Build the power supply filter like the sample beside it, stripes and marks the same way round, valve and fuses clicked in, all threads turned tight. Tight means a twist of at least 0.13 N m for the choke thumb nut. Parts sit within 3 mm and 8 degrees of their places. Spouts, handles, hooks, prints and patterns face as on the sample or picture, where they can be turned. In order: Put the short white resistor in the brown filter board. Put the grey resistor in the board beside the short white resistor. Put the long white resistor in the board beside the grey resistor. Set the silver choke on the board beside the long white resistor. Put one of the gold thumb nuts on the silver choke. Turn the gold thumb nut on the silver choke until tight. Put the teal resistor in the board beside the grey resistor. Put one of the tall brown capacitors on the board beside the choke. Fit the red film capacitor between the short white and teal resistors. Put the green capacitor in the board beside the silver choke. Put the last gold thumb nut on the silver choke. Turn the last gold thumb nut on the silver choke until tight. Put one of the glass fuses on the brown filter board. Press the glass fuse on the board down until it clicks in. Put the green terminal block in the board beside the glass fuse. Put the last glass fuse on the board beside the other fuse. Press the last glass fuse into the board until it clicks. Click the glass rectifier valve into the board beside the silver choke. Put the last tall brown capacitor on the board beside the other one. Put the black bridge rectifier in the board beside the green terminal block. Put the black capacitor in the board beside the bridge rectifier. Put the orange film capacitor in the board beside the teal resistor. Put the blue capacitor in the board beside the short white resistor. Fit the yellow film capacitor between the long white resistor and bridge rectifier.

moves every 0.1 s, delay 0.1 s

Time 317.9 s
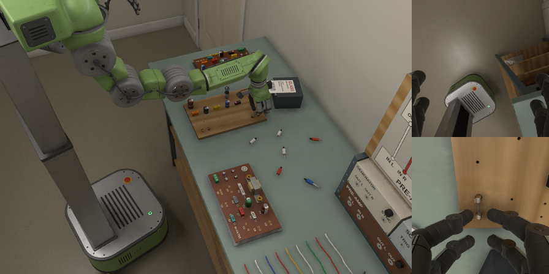C552 R556778498514599505465500594015t518485647i518516647m482516647r482485646e476711464 L402742625500600500600500499126t518574647i518426647m482426647r482574647e377696553

hold
hold
R499505498
R499510497
R499512497
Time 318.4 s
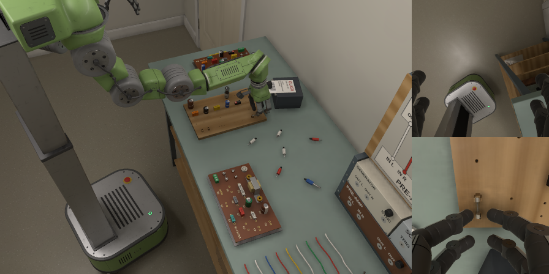C552 R556778498514599505465500594015t518485647i518516647m482516647r482485646e476712464 L402742625500600500600500499126t518574647i518426647m482426647r482574647e377696553

R500509499
hold
hold
hold
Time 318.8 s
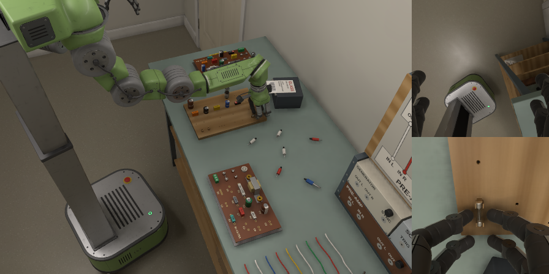C552 R556782498514599505465500594015t518485647i518515647m482516647r482485646e477712464 L402742625500600500600500499126t518574647i518426647m482426647r482574647e377696553

Rt500503500i500497500m500497500r500502500
Rt500505500i500495500m500495500r500505500
Rt500505500m500495500
Rt500505500i500495500m500495500r500505500
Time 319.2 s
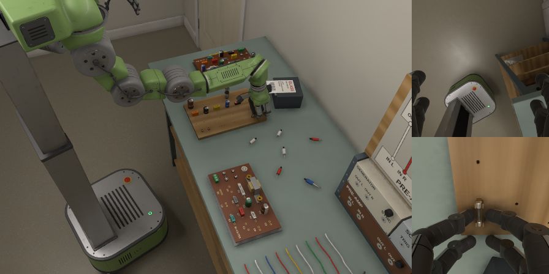C552 R556782498514599505465500594009t518488647i518513647m482513647r482487647e477712464 L402742625500600500600500499126t518574647i518426647m482426647r482574647e377696553

Rt500505500i500495500m500495500r500505500
Rt500506500i500495500m500495500r500505500
Rt500500499i500500499m500494500r500505500
Rt500504498i500494497m500496498r500503498
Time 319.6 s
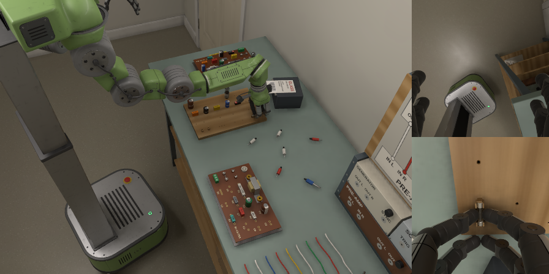C552 R556782497514599505465500594003t518491648i518510648m482508647r482493647e477712464 L402742625500600500600500499126t518574647i518426647m482426647r482574647e377696553

Rt500505497i500493497m500496497r500504497
Rm500496497
hold
hold
